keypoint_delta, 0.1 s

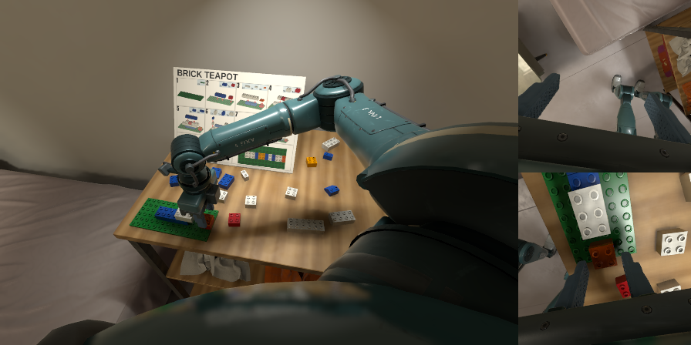R -138 492 321, -1 100 0, 21 0 98, 43. L -548 248 20, 0 100 0, 78 0 63, 110. Base. Head -39 46. Camera 545, 0 72 69, 100 0 0

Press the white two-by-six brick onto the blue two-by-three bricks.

R540488499493499500490499500 L500500500 E501500
